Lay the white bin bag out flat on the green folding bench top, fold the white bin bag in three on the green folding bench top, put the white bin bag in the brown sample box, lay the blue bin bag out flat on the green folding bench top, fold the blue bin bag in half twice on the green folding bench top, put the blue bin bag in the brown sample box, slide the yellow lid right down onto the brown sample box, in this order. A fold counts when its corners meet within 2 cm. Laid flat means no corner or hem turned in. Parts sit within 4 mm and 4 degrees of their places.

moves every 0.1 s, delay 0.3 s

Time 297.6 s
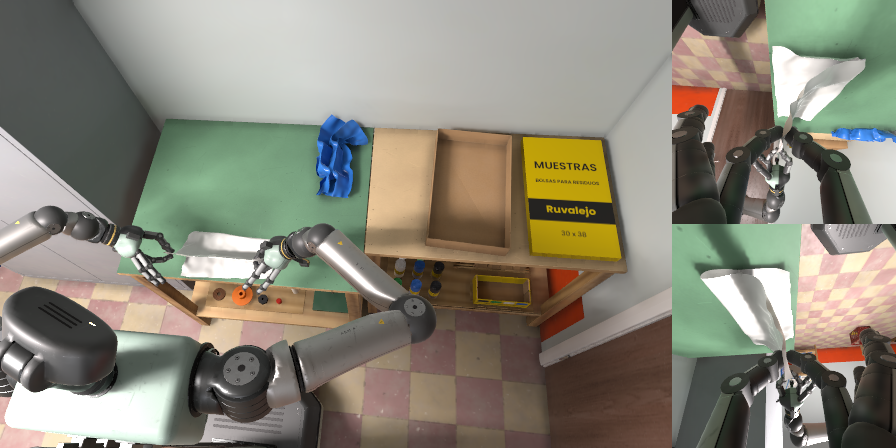C565 R428803366430571509488500401000t500495646i523588640m500510648r477588640e527734304 L360803374570571492512500599000t500508646i523412640m500493649r477411640e256733330

hold
hold
hold
hold
hold
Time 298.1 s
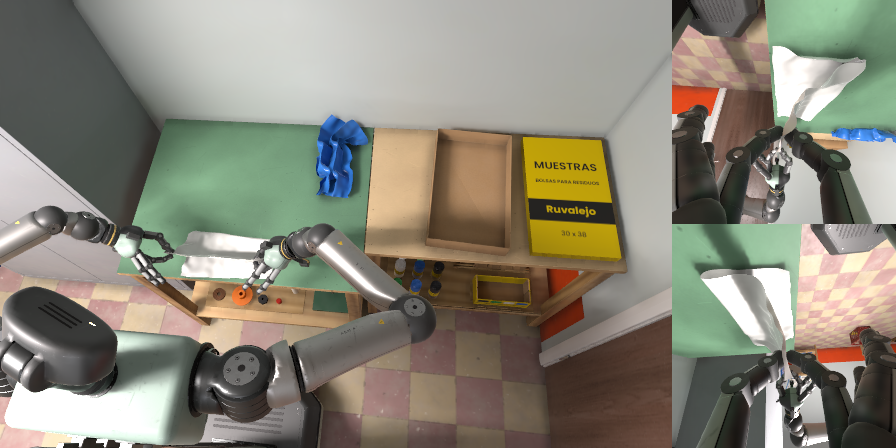C565 R428803366430571509488500401000t500495646i523588640m500510648r477588640e527734304 L360803374570571492512500599000t500508646i523412640m500493649r477411640e256733330

hold
hold
hold
Lt500494497
hold
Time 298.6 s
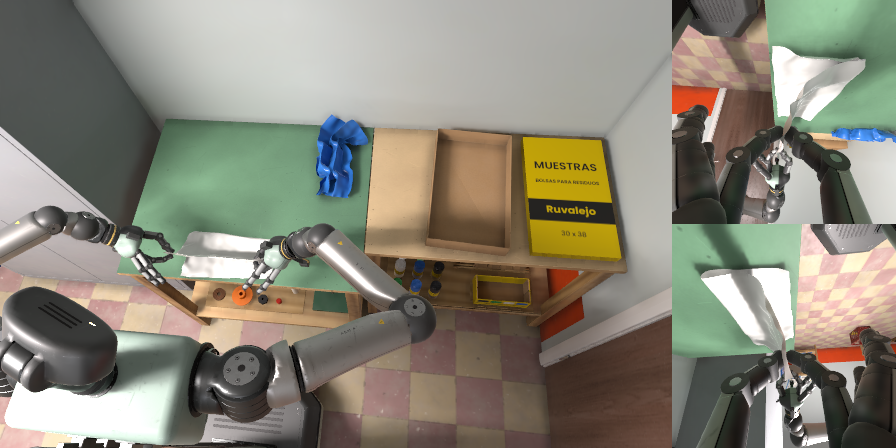C565 R428803366430571509488500401000t500495646i523588640m500510648r477588640e527734304 L360803374570571492512500599000t500508646i523412640m500493649r477411640e256733330

hold
hold
hold
R501495502 L501495502
R501490505 L501490506e503495506
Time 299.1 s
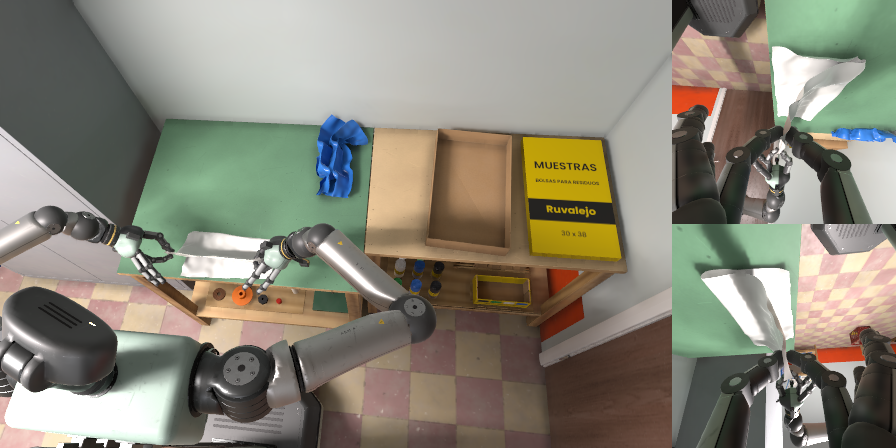C565 R428803366430571509488500401000t500495646i523588640m500510648r477588640e527734304 L360803374570571492512500599000t500509646i523412640m500493649r477411640e256733330

R502483511 L502483511e505493510
R503476517 L503476516
R503471520 L503471521
R503468523 L503468523
R503468525 L504469525
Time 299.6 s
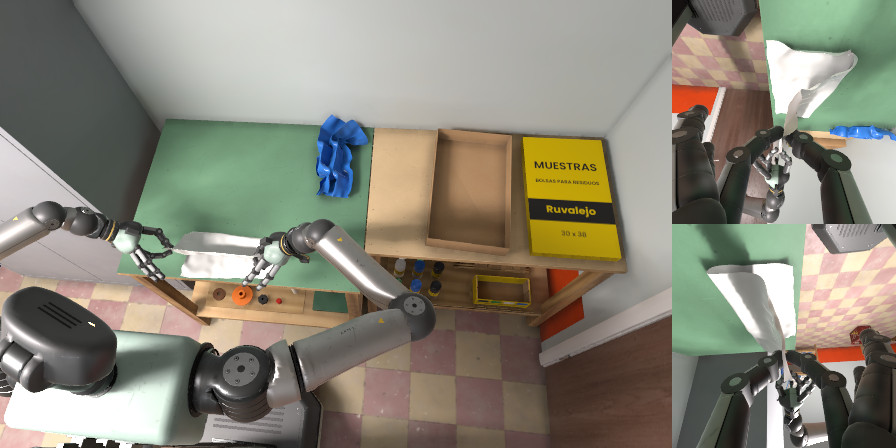C565 R429799369430571509488500401000t500495646i523588640m500510648r477588640e527733305 L361799377570571492512500599000t500509646i523412640m500493649r477411640e257732332

R503470527e491488520 L504471527
R504471529e490486522 L504472529
R504474530e488486522 L504474530
R504479530 L505479530
R504483530 L505483530
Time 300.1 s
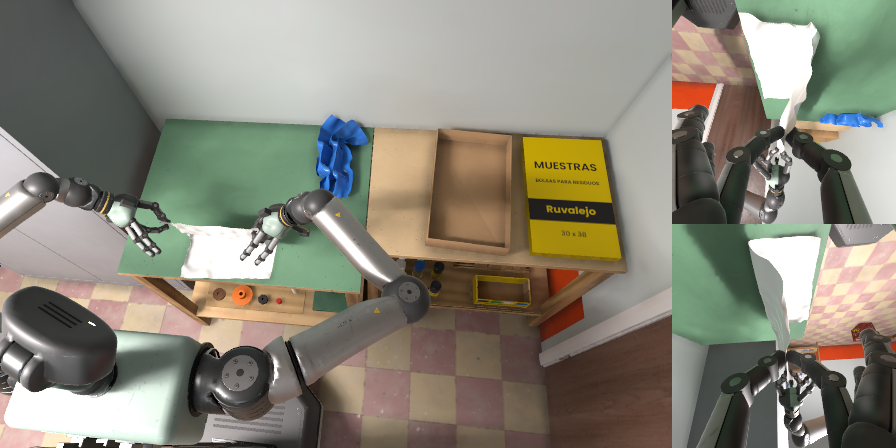C565 R430783383430571509488500401000t500495646i523588640m500510648r477588640e524727314 L363783391570571492512500599000t500509646i523412640m500493649r477411640e262727340

R504489527 L504488528
R503494523 L503494523
R502496516 L502497515
R501497509 L501497509
R500498503 L501498503
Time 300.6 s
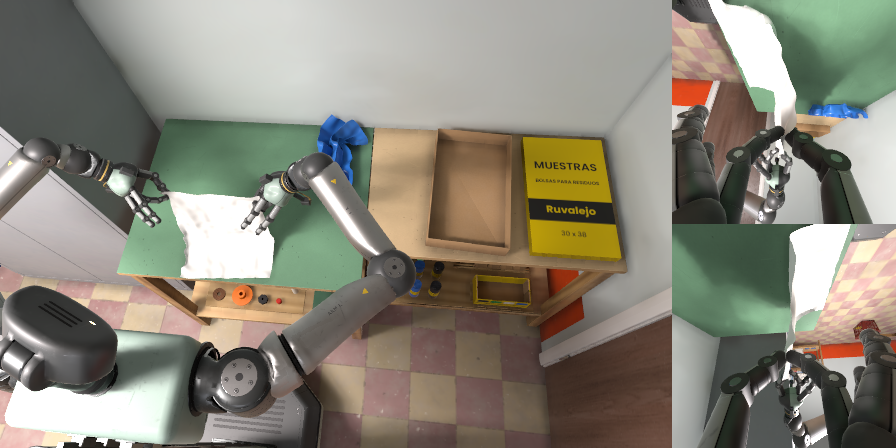C565 R433773400430571508488500401000t500495646i523588640m500510648r477588640e517721325 L365773409570571492512500599000t500508646i523412640m500493649r477411640e272722351

hold
hold
hold
hold
hold
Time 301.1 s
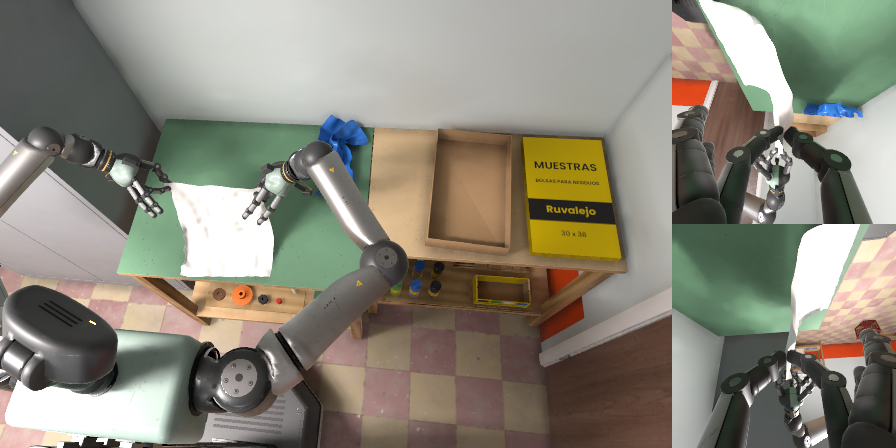C565 R433772406430571509488500401000t500495646i523588640m500510648r477588640e514720329 L366772414570571492512500599000t500508645i523412640m500493649r477411640e276721355

hold
hold
hold
hold
hold
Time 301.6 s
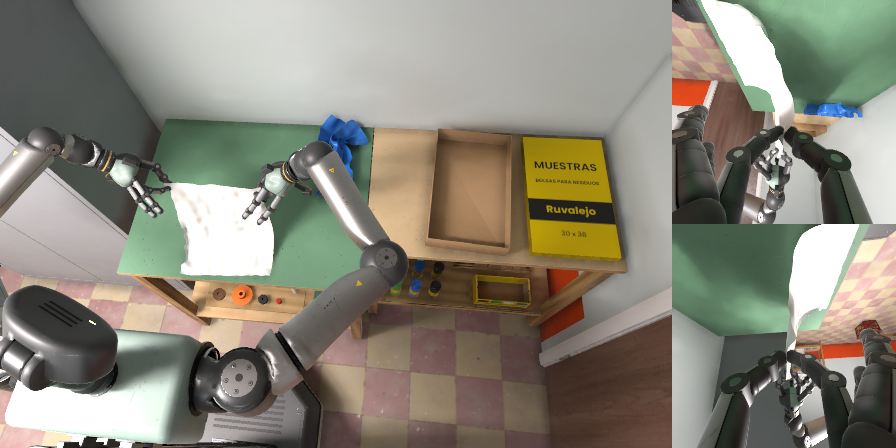C565 R433772406430571509488500401000t500495646i523588640m500510648r477588640e514720329 L365772414570571492512500599000t500508645i523412640m500493649r477411640e276721354

hold
hold
hold
hold
hold
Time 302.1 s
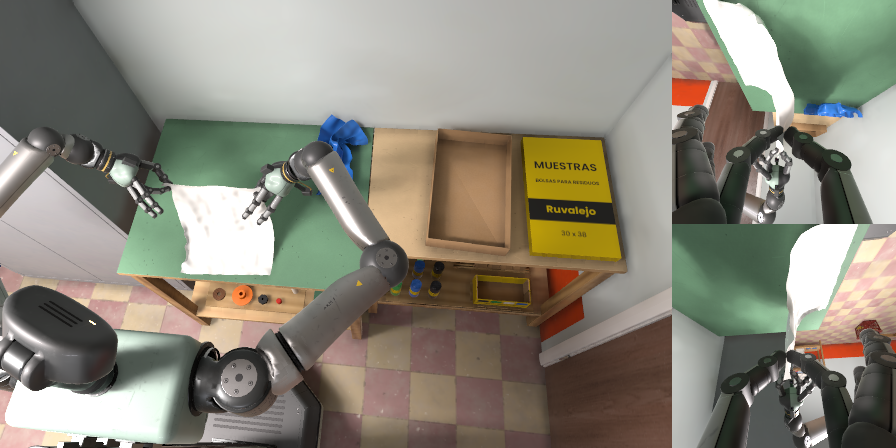C565 R433772406430571509488500401000t500495646i523588640m500510648r477588640e514720329 L365772414570571492512500599000t500508645i523412640m500493649r477411640e276721354

hold
hold
Rt500506497
hold
hold
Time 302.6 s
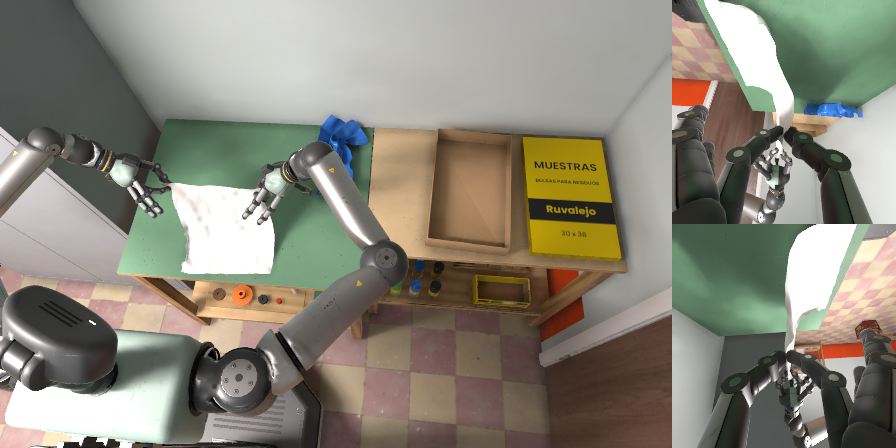C565 R433772406430571509488500401000t500495646i523588640m500510648r477588640e514720329 L365772414570571492512500599000t500508645i523412640m500493649r477411640e276721354

hold
hold
hold
hold
hold
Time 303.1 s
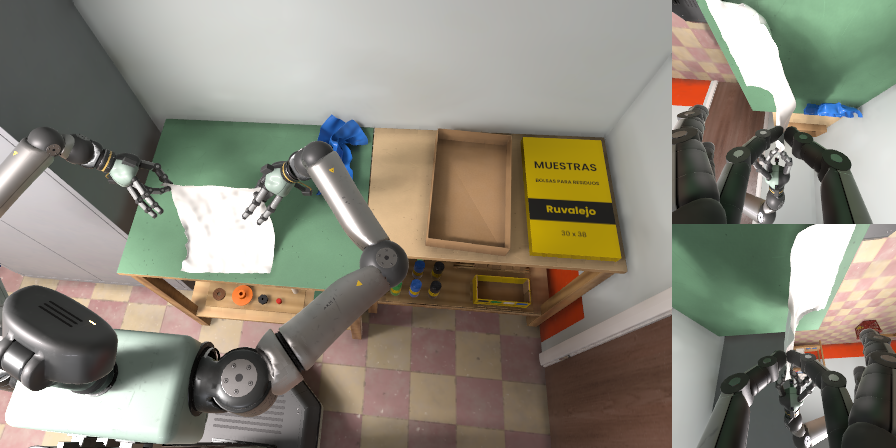C565 R433772406430571509488500401000t500495646i523588640m500509648r477588640e514720329 L365772414570571492512500599000t500508645i523412640m500493649r477411640e276721354

hold
hold
hold
hold
hold
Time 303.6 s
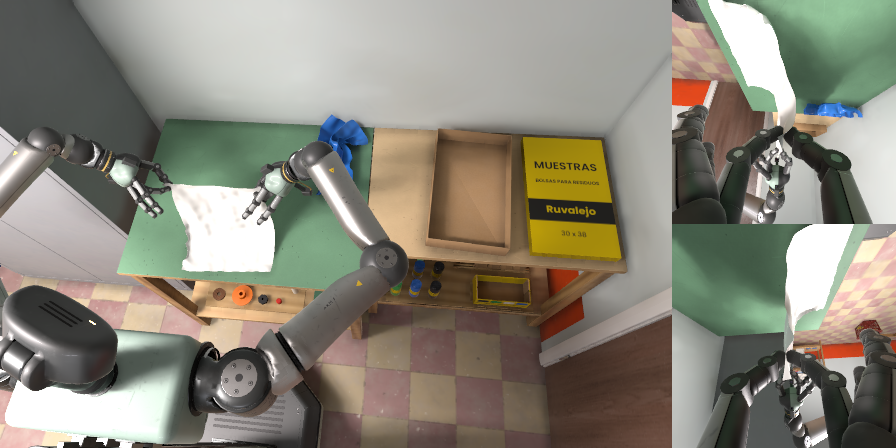C565 R433772406430571509488500401000t500495646i523588640m500509648r477588640e514720329 L365772414570571492512500599000t500508645i523412640m500493649r477411640e276721354

hold
hold
hold
hold
hold
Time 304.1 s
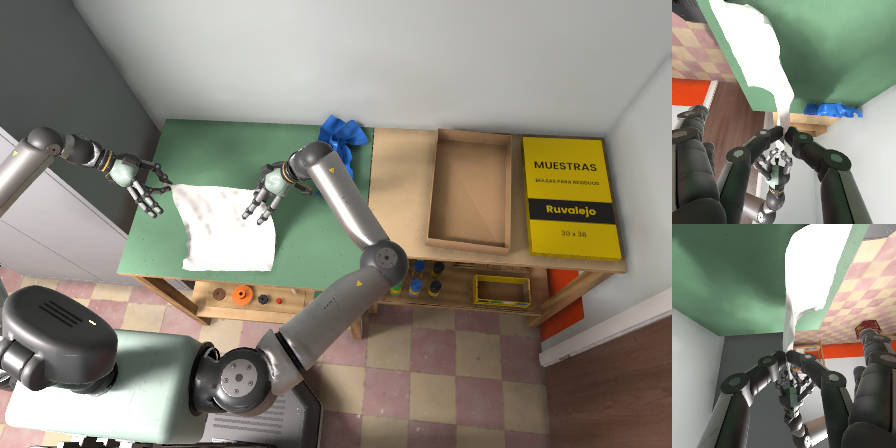C565 R433772406430571509488500401000t500495646i523588640m500509648r477588640e514720329 L365772414570571492512500599000t500508645i523412640m500493649r477411640e276721354

hold
hold
hold
hold
hold
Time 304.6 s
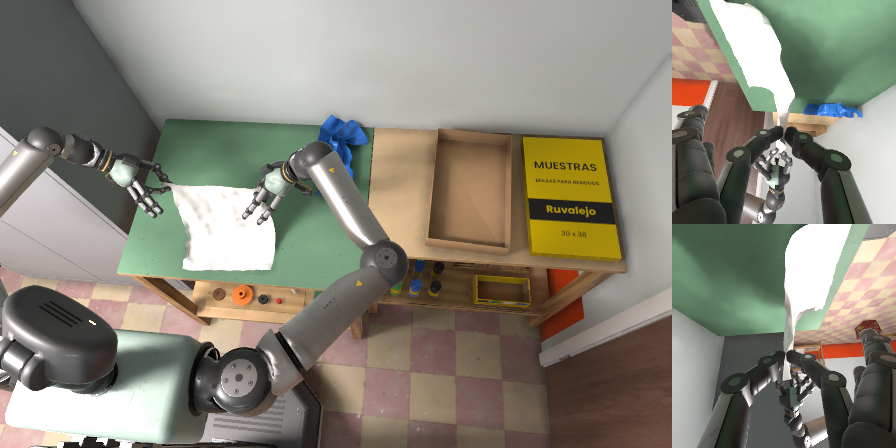C565 R433772406430571509488500401000t500495646i523588640m500509648r477588640e514720329 L365772414570571492512500599000t500508645i523412640m500493649r477411640e276721354

hold
hold
hold
hold
hold
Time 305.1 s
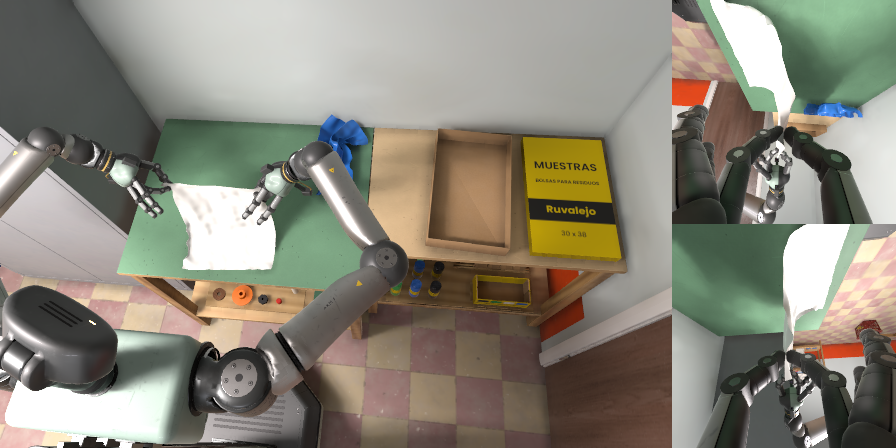C565 R433772406430571509488500401000t500495646i523588640m500509648r477588640e514720329 L365772414570571492512500599000t500508645i523412640m500493649r477411640e276721354

hold
hold
hold
hold
hold
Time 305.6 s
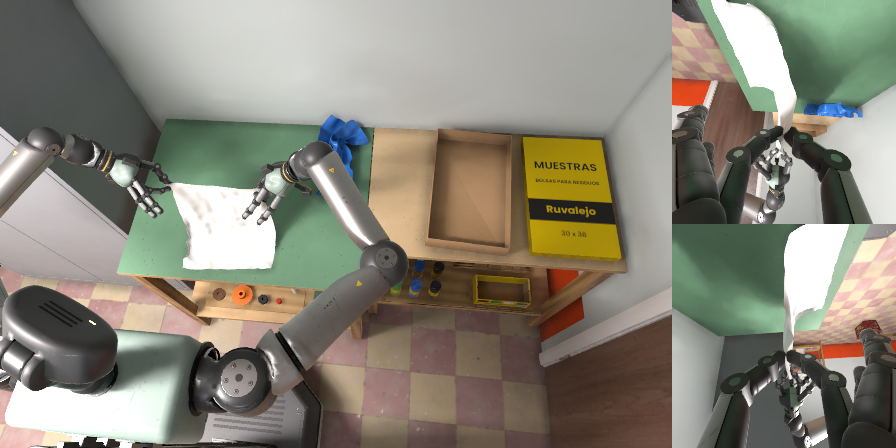C565 R433772406430571509488500401000t500495646i523588640m500509648r477588640e514720329 L365772414570571492512500599000t500508645i523412640m500493649r477411640e276721354

hold
hold
hold
hold
hold
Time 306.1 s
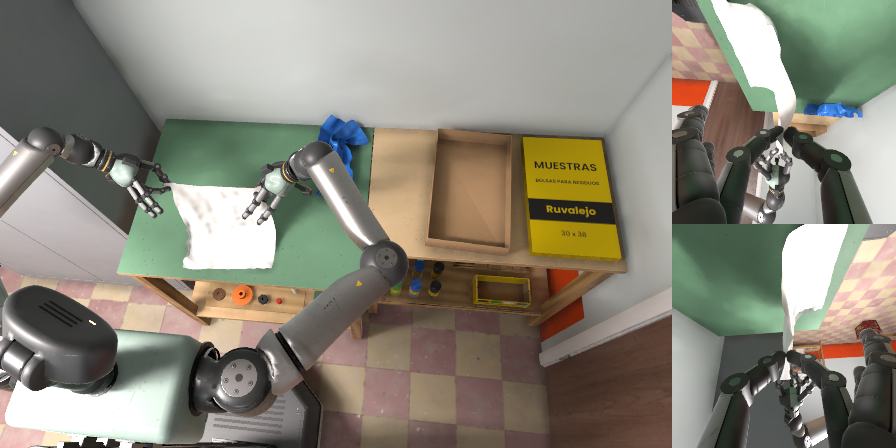C565 R433772406430571509488500401000t500495646i523588640m500509648r477588640e514720329 L365772414570571492512500599000t500508645i523412640m500493649r477411640e276721354

hold
hold
hold
hold
hold
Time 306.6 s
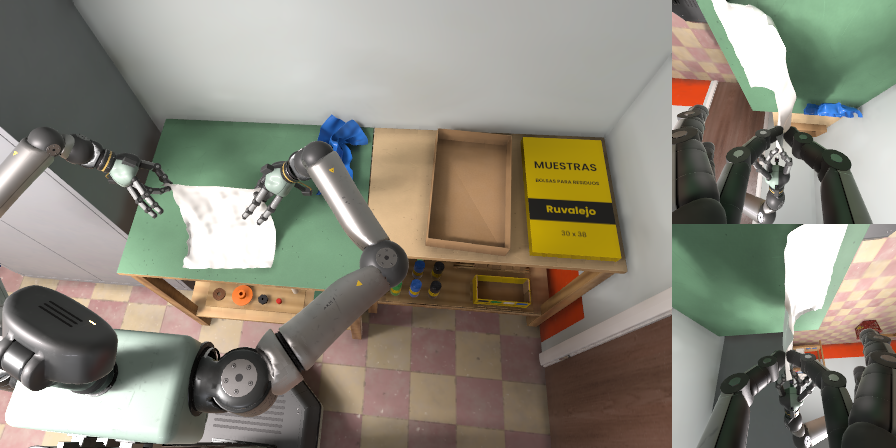C565 R433772406430571509488500401000t500495646i523588640m500509648r477588640e514720329 L365772414570571492512500599000t500508645i523412640m500493649r477411640e276721354

hold
hold
hold
hold
hold
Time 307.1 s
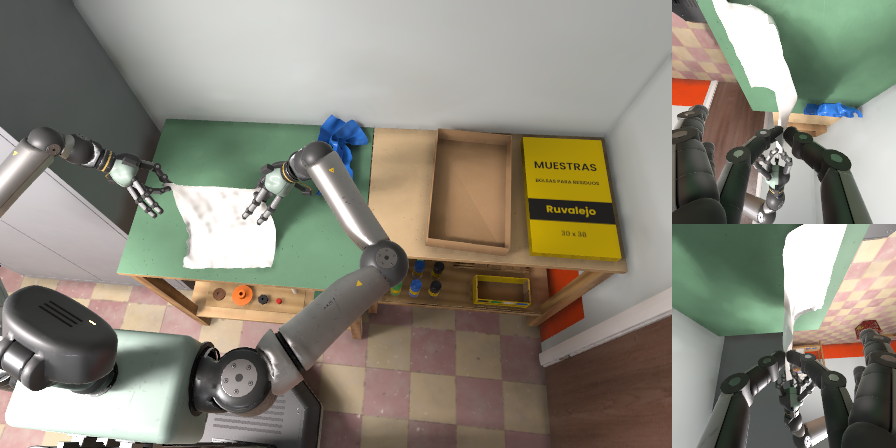C565 R433772406430571509488500401000t500495646i523588640m500509648r477588640e514720329 L365772414570571492512500599000t500508645i523412640m500493649r477411640e276721354

hold
hold
hold
hold
hold
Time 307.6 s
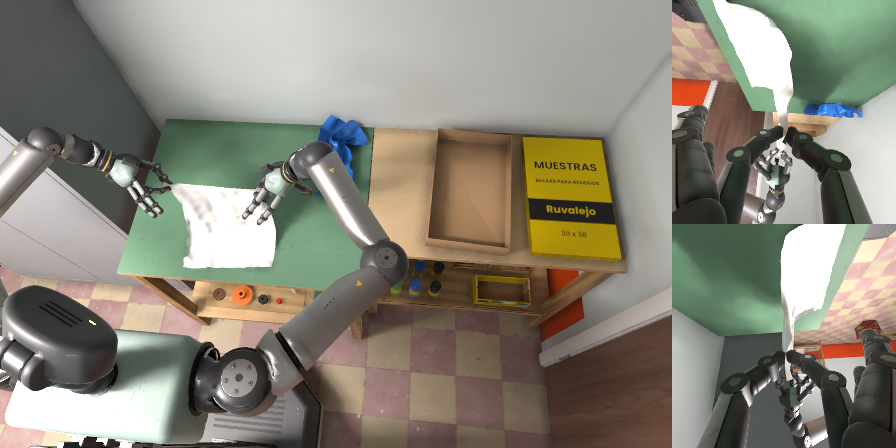C565 R433772406430571509488500401000t500495646i523588640m500509648r477588640e514720329 L365772414570571492512500599000t500508645i523412640m500493649r477411640e276721354

hold
hold
hold
hold
hold
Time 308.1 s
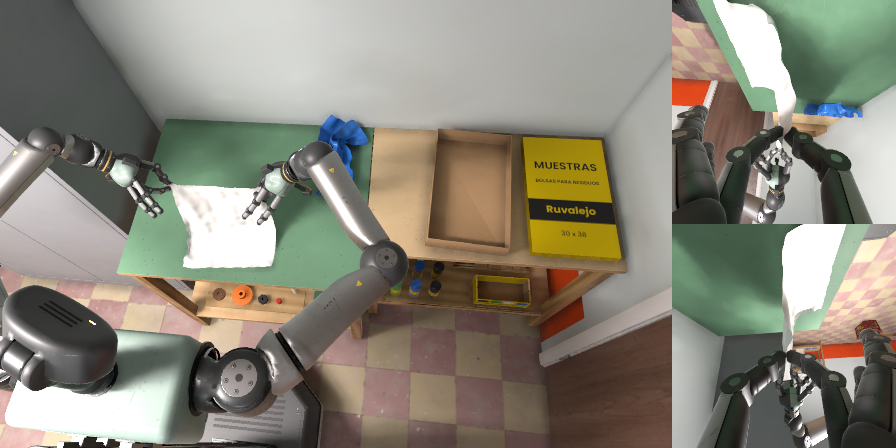C565 R433772406430571509488500401000t500495646i523588640m500509648r477588640e514720329 L365772414570571492512500599000t500508645i523412640m500493649r477411640e276721354

hold
hold
hold
hold
hold
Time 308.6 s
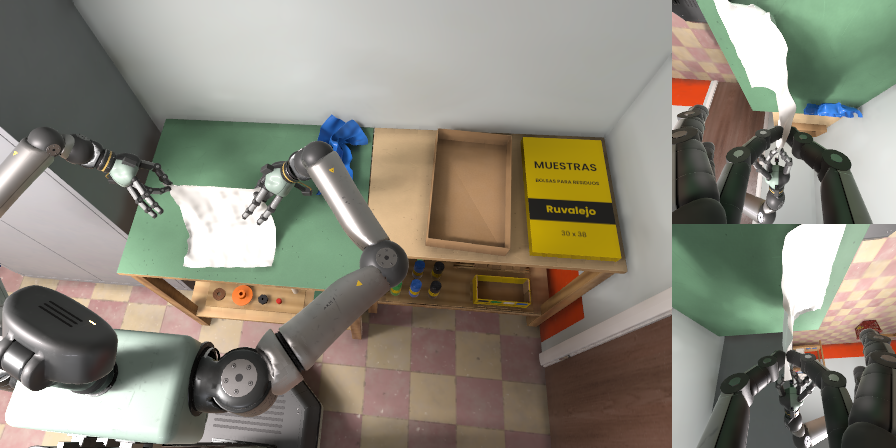C565 R433772406430571509488500401000t500495646i523588640m500509648r477588640e514720329 L365772414570571492512500599000t500508645i523412640m500493649r477411640e276721354

hold
hold
hold
hold
hold
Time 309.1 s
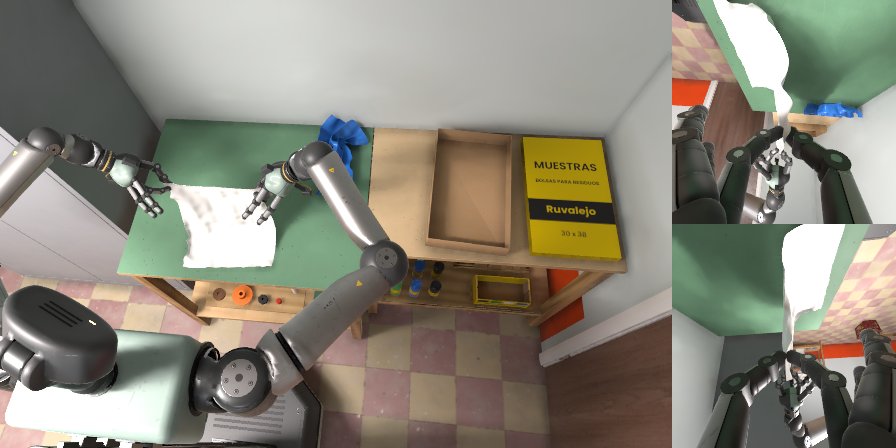C565 R433772406430571509488500401000t500495646i523588640m500509648r477588640e514720329 L365772414570571492512500599000t500508645i523412640m500493649r477411640e276721354

hold
hold
hold
hold
hold
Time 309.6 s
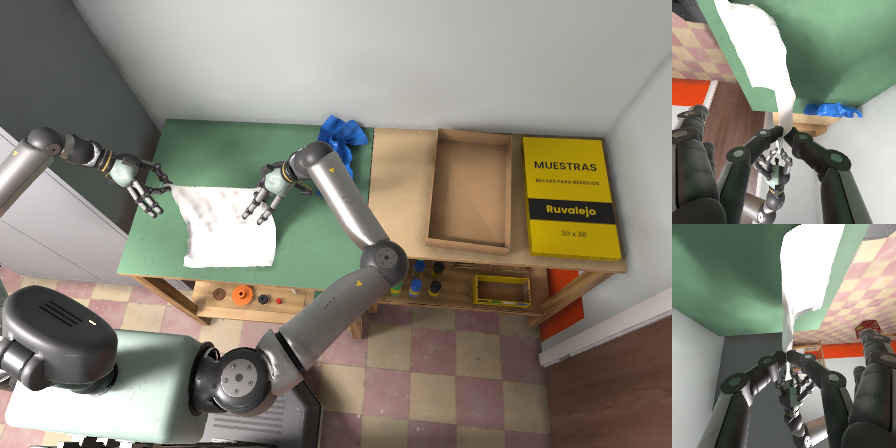C565 R433772406430571509488500401000t500495646i523588640m500509648r477588640e514720329 L365772414570571492512500599000t500508645i523412640m500493649r477411640e276721354

hold
hold
hold
hold
hold
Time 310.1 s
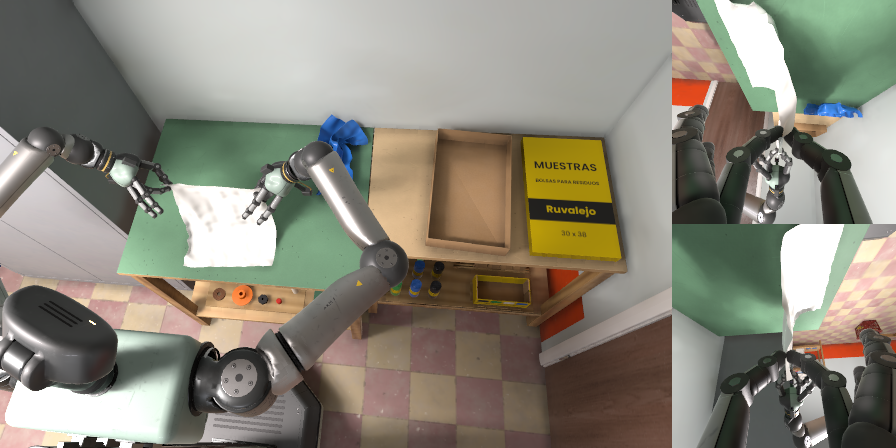C565 R433772406430571509488500401000t500495646i523588640m500509648r477588640e514720329 L365772414570571492512500599000t500508645i523412640m500493649r477411640e276721354

hold
hold
hold
hold
hold
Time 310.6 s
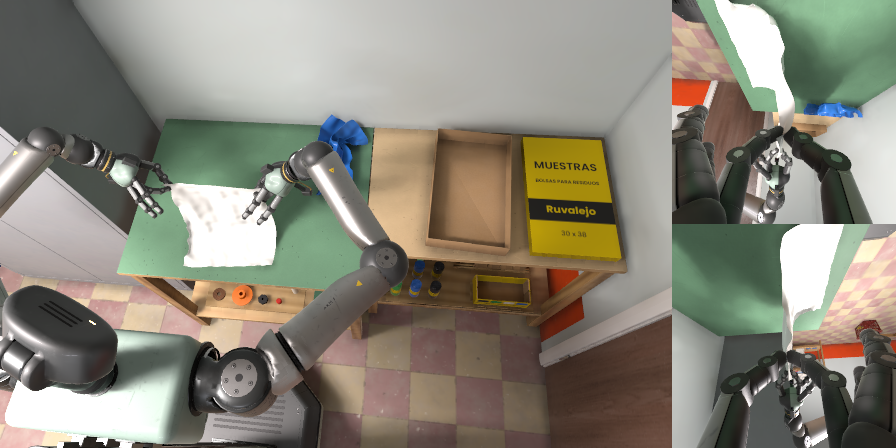C565 R433772406430571509488500401000t500495646i523588640m500509648r477588640e514720329 L365772414570571492512500599000t500508645i523412640m500493649r477411640e276721354

hold
hold
hold
hold
hold
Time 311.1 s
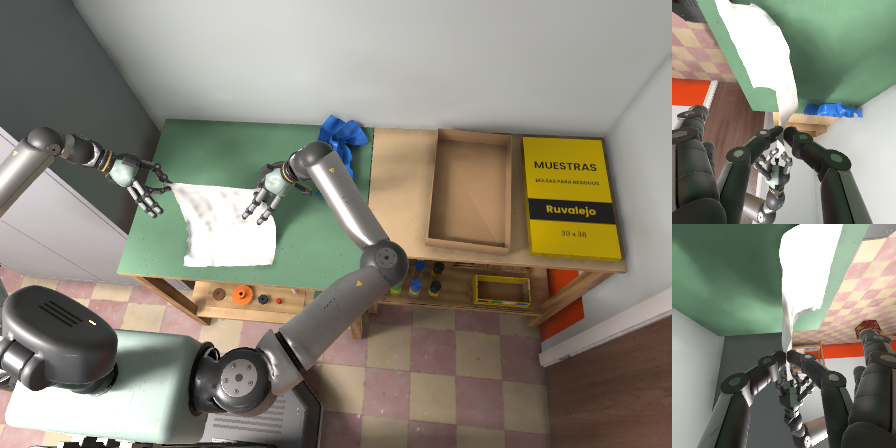C565 R433772406430571509488500401000t500495646i523588640m500509648r477588640e514720329 L365772414570571492512500599000t500508645i523412640m500493649r477411640e276721354

hold
hold
hold
hold
hold
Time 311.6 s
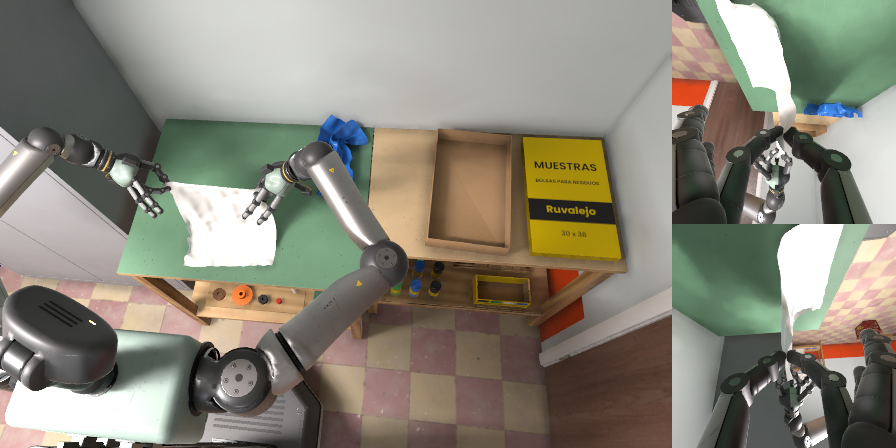C565 R433772406430571509488500401000t500495646i523588640m500509648r477588640e514720329 L365772414570571492512500599000t500508645i523412640m500493649r477411640e276721354

hold
hold
hold
hold
hold
